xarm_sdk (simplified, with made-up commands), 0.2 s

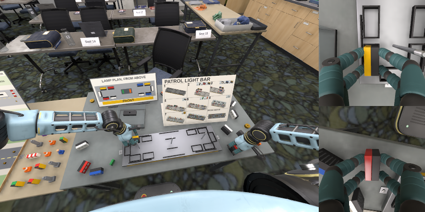R 269 -451 883, 0 0 -100, -21 98 0, 21, tips 19 -18 131, 19 20 131, -19 19 131, -19 -19 131. L 398 93 904, 0 -26 -97, -100 1 -1, 20, tips 19 17 130, 19 -19 131, -19 -19 130, -19 18 130. Base. Camera 126 -13 1535, 60 -9 -79, -15 -99 0
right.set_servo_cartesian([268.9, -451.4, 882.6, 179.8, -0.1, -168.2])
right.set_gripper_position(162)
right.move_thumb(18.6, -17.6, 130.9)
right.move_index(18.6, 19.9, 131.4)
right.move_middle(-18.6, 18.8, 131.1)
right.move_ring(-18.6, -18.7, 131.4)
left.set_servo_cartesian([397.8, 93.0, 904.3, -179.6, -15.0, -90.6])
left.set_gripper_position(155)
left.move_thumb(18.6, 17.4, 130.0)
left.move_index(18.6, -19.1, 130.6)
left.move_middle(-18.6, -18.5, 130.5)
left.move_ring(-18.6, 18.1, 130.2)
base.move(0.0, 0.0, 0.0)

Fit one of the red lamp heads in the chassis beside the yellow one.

right.set_servo_cartesian([269.0, -451.3, 881.5, 179.9, -0.1, -168.2])
right.set_gripper_position(40)
right.move_thumb(18.6, -4.3, 125.3)
right.move_index(18.6, -1.4, 122.7)
right.move_middle(-18.6, -0.9, 122.7)
right.move_ring(-18.6, 0.7, 123.1)
left.set_servo_cartesian([398.0, 93.3, 903.9, -179.8, -14.9, -90.6])
left.set_gripper_position(42)
left.move_thumb(18.6, 7.4, 127.0)
left.move_index(18.6, 0.0, 123.1)
left.move_middle(-18.6, -0.4, 123.0)
left.move_ring(-18.6, 2.1, 124.2)
base.move(-0.2, -0.2, 0.0)
